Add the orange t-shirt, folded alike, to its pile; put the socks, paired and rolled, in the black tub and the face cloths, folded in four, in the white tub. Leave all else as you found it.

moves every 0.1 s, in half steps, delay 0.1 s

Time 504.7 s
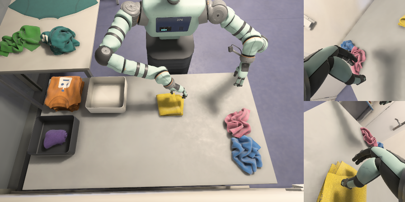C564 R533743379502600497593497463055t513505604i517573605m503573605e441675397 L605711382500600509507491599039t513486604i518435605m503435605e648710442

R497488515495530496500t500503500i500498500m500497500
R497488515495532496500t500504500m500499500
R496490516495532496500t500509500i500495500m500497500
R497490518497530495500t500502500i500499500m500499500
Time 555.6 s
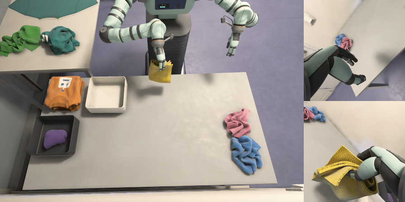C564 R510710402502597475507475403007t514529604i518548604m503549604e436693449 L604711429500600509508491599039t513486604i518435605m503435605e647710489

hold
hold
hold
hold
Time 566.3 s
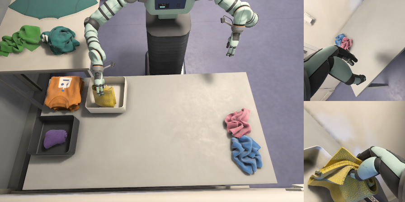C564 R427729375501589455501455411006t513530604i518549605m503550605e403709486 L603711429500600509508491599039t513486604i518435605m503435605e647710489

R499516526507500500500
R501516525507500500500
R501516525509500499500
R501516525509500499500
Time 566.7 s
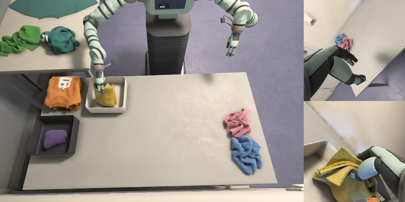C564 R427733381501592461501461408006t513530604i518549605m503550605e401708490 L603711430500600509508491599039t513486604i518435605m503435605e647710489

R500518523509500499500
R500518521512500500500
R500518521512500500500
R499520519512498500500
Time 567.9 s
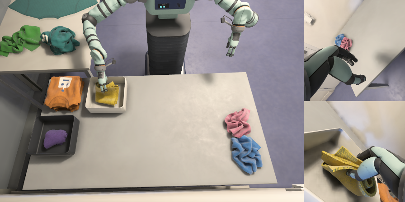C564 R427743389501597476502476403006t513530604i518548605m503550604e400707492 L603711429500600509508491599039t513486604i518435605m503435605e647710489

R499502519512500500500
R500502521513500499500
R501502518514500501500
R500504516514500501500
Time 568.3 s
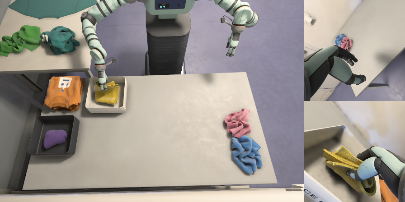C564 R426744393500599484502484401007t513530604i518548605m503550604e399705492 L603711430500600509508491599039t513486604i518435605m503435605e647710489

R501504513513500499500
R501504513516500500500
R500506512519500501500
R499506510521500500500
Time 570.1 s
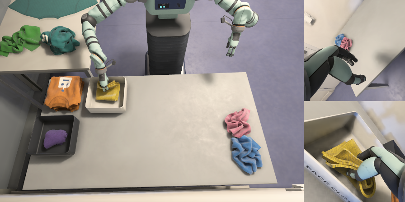C564 R426751396500600506502506400006t513530604i518548605m503550604e401703487 L603711430500600509508491599039t513486604i518435605m503435605e647710489

R500504493488500500500
R502504492488500500500
R501502490488500500500
R499502491488500500500
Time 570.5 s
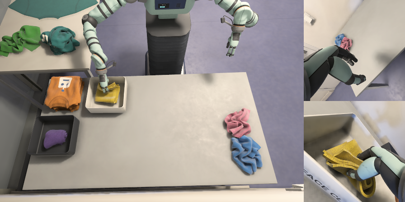C564 R427753394500600496502496400006t513530604i518548605m503550604e401707489 L603711430500600509508491599039t513486604i518435605m503435605e647710489

R499502491488500500500
R501502490488500500500
R500502488488500500500
R500500488488500500500
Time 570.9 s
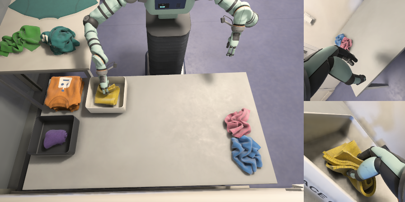C564 R427753391500599487502487401006t513530604i518548605m503550604e402709490 L603711430500600509508491599039t513486604i518435605m503435605e647710489

hold
R500500500
hold
hold
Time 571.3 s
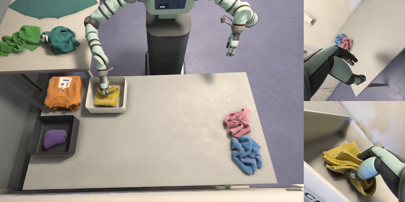C564 R427754389500599483502483401006t513530604i518548605m503550605e402710490 L603711430500600509508491599039t513486604i518435605m503435605e647710489

R499498503502500499500t501516494i499489496
R500498504504500500500t501515495i499490497m500496499
R499496505505500501500t501510496i499494497m500497499
R500496507505500501500t500502499i499499499m500501500
R500494507506500499500t500493500i500507500m500506500
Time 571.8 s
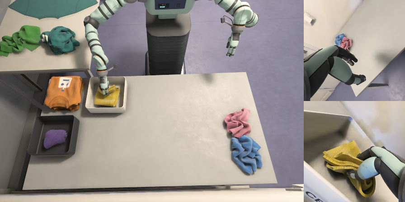C564 R427753390500599486502486401007t513530604i518549605m503550605e402709489 L603711429500600509508491599039t513486604i518435605m503435605e647710489

R501492509506500499500t500496500i500504500m500502500
R499490510509500499500t500492500i500508500m500506500
R500488512512500500500t500495500i500504500
R500484512512500500500t500494500i500504500m501506500
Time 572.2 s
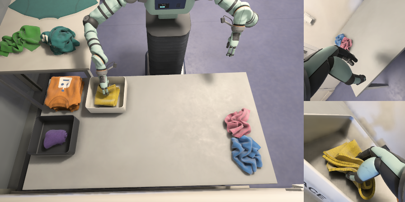C564 R426752392501600492502492400020t513523604i518556605m503556605e401707488 L603711430500600509508491599039t513486604i518435605m503435605e647710489

R500480512512500500500t500497500i500502500m500503500
R500476512512500500500t500499500i500502500
R501474511512498500500t500499500i500502500
R501472509509500499500
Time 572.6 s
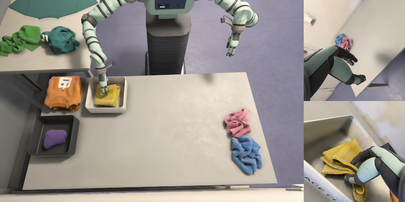C564 R426749394500600501502501400028t512519604i518559605m503560605e400702487 L603711429500600509508491599039t513486604i518435605m503435605e647710489

R501468509505500501500m500501500
R502462508503500501500i500501500
R500458507503500501500t500499500i500501500
R500456507503500501500
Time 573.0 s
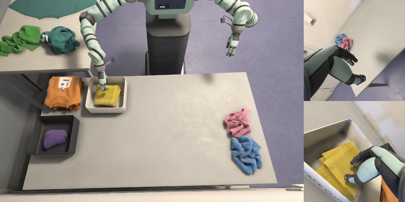C564 R426742396500600505502505400029t512519604i518560605m503560605e399698486 L603711429500600509508491599039t513486604i518435605m503435605e647710489

R500454507504500500500t500498500i500502500m500502500
R501456509506500499500
R503454510507500500500t500498500i500502500m500502500
R504454511509500499500
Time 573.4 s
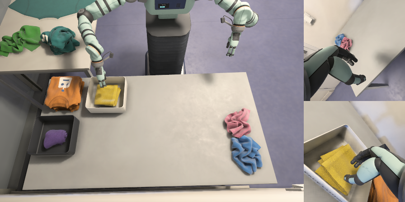C564 R426734397500600508502508400032t512517604i518562605m503562605e398693486 L603711429500600509508491599039t513486604i518435605m503435605e647710489

R505454513509500499500t500497500i500502500m500502500
R507452517509500499500
R508450518509500499500t501497500i500502500m500503500
R508450518510500501500
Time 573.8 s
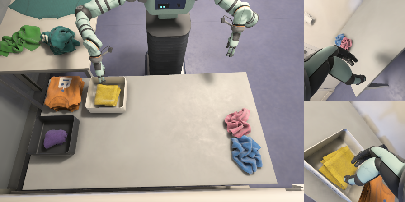C564 R428723400500599516502516401037t512515604i518564605m503564605e398686484 L603711429500600509508491599039t513486604i518435605m503435605e647710489

R510454517510500501500
R506470510i500501500
hold
hold
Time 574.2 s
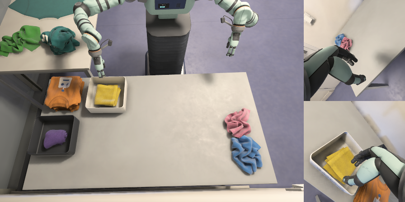C564 R429715403499598521502521402040t513513604i518565605m503566605e398682483 L603711430500600509508491599039t513486604i518435605m503435605e647710489

hold
hold
R511484507497496499500 L508500502
R521470513495492499500 L516504500500502500500
R527466515493490500500e500498500 L520506498
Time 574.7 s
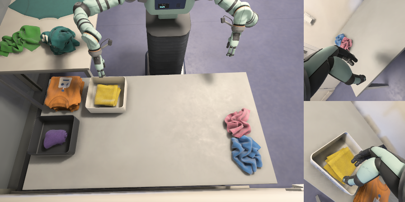C564 R431713404499598519504519402040t513513604i518565605m503566605e398681484 L604711429500600509508491599039t513486604i518435605m503435605e647712490

R530470513493492500500 L520506498
R534478511495492499500 L518506499500502500500
R536484507496490500500 L518504499
R540492505496486500500 L518504499
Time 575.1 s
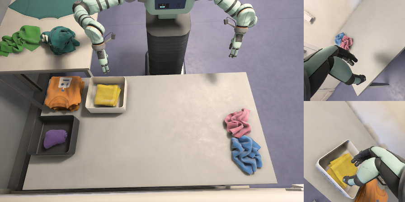C564 R438708406499599515511515402040t513513604i518565605m503566605e398680483 L609713429500600509509491599039t513486604i518435605m503435605e646715492

R545496502496480498500 L518506499500502500500
R552498498498478497500 L518504499e488518500
R558500497497480499500 L520504498
R564500495497480499500 L520506498501502497500
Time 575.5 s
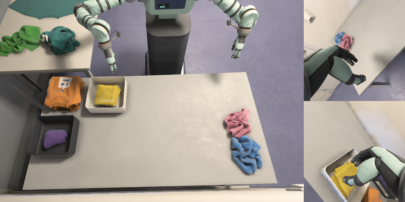C564 R448708405497599512525512404040t513513604i518565605m503566605e401683478 L612715428500600509511491599039t513486604i518435605m503435605e645718493

R569500495496478498500 L518506499
R572502493496478498500 L518504499500502500500
R574502492498478497500 L518504499
R576502491498480497500e543526455 L518504499500502500500
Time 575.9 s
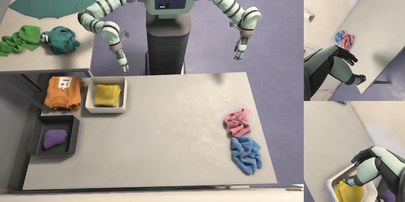C564 R464709403496600509540510409040t513513604i518565605m503566605e408687469 L617716427501600509512491599039t513486604i518435605m503435605e644720494

R577502490496480498500e548528454 L518504499
R578504492496478498500 L518504499
R578504492496478498500 L518506499500502500500
R576502491496480498500 L518504499e488514495
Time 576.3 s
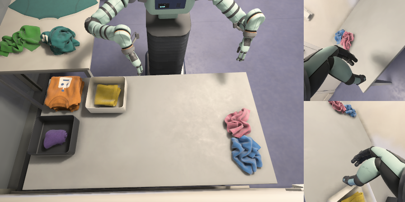C564 R479710401497600507553508416040t513513604i518565605m503566605e415691462 L620718426501600510513490599039t513486604i518435605m503435605e643722495

R574504492496480498500 L516504500
R572504493497478499500 L515504498499502498500
R568504493496478498500 L517504497
R562504495496480498500 L518504499500502500500
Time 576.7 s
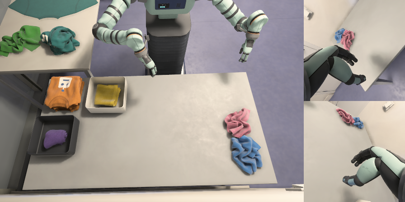C564 R498712398496600505568506427040t513513604i518565605m503566605e429694452 L625720425501600509515491598039t513486604i518435605m503435605e641725495

R558504497496480498500 L516504500
R555504499496482498500 L516504500500502500500
R552504498499486498500 L515504498
R547504498499488498500e545514486 L515504498e488510491
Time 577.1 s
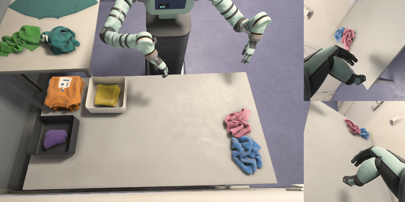C564 R509713397497600502577503436040t513513604i518565605m503566605e436696449 L628721425501600510516490598039t513486604i518435605m503435605e640726495

R546504499498488497500 L517504497502502499500e488510491
R545506497498488497500 L516504500
R543506498497486499500 L516502500499502498500
R541506499497486499500 L515504498
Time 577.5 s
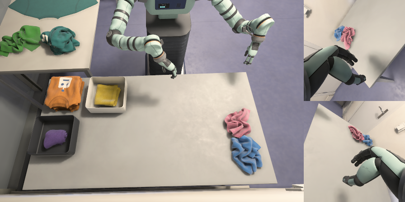C564 R521715396499600501583502444040t513513604i518565605m503566605e447698446 L633723424501599510517490598039t513486604i518435605m503435605e638728494

R539506500498488497500 L515504498500502500500
R539506500498488497500 L515504498
R534506499499488498500 L515502498
R519502501 L510500501
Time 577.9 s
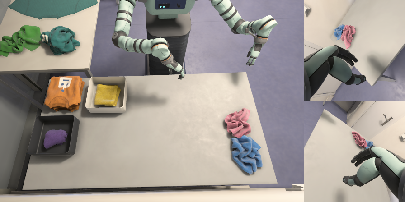C564 R531717395499600500588501453040t513513604i518565605m503566605e455699444 L637725423501599510519490598039t513486604i518435605m503435605e637728494

L501496502499502498500
R498498504
hold
hold
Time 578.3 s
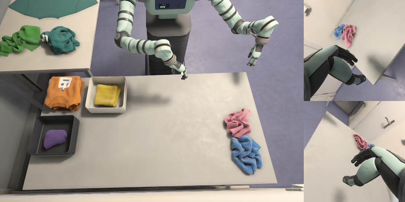C564 R532718395500600500589500454040t513513604i518565605m503566605e455699444 L638725423502599510519490598039t513486604i518435605m503435605e637728494

hold
R497496502
hold
L497494502
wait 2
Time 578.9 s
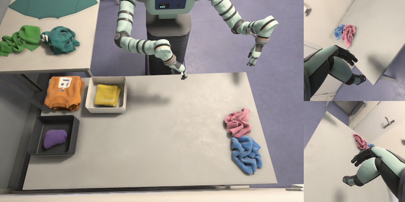C564 R532718395500600500589500454040t513513604i518565605m503566605e455699444 L638725423502599510519490598039t513486604i518435605m503435605e637728494

hold
B503500500
B512500500
B525501500
R498504492 B538501500
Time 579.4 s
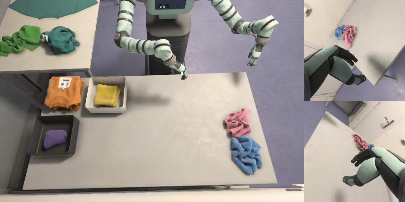C564 R532717393500600500589500454040t513513604i518565605m503566605e456699439 L638724421502600509519490598039t513486604i518435605m503435605e637728488

B547501499
B552501499
B553501499
B551501500
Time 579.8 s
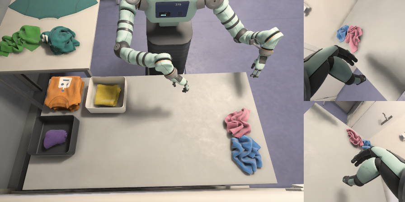C564 R532718370500600501589500454040t513513604i518565605m503566605e456699417 L638726397502599510520490598039t513486604i518435605m503435605e638728466

B545501500
B535501499
B523501499
B510500500
